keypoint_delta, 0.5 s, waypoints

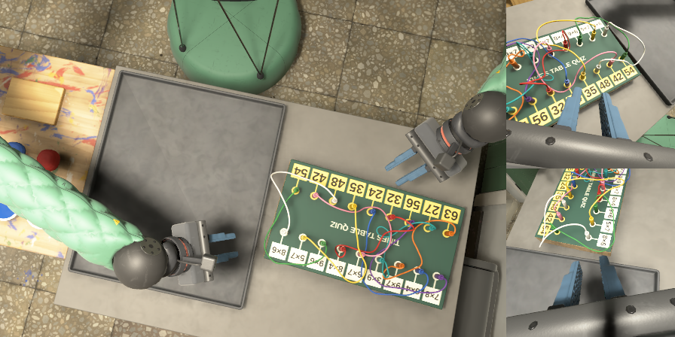R -51 946 -35, 67 74 10, 16 -1 -99, 26. L 289 948 112, -56 74 -38, -56 0 83, 26. Base. Camera 1137, 0 99 13, 100 0 0

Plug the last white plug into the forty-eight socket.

R485439493470523496470524495 L519438498524523517524524517
